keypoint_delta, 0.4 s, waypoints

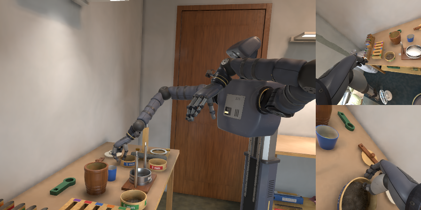R -200 488 1277, 0 100 0, -98 0 -17, 17, tips 15 31 124, 24 62 125, 6 63 125, -10 40 66, -22 39 59. L 174 145 852, 0 100 0, 91 0 42, 96, tips 15 12 123, 21 -106 124, 4 -106 125, -13 -107 122, -28 -104 102. Base. Camera 528, 1 12 99, 100 -4 0

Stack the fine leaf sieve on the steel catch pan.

R500514500487501497513500502t500506500i500492500m500492500r500501499l501500499 L500500500 B501500500
